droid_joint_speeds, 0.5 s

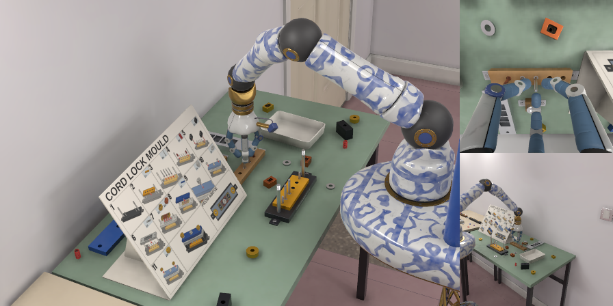R joints -11 54 -31 90 36 46 -95, 571 -88 63, 1 0 -100, 49 87 1, 22, tips 0 -19 146, 16 9 147, -16 9 147. Torso joints 584. Base. Camera -198 1341 1209, 41 -71 -57, -88 -46 -5

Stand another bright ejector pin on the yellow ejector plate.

[0.01, 0.01, 0.00, -0.02, 0.00, 0.01, 0.01, 0.95, 0.000, 0.016, 0.000, -0.016, -0.009, 0.001, 0.012, -0.008, 0.000, 0.000, 0.000, 0.000, 0.000]
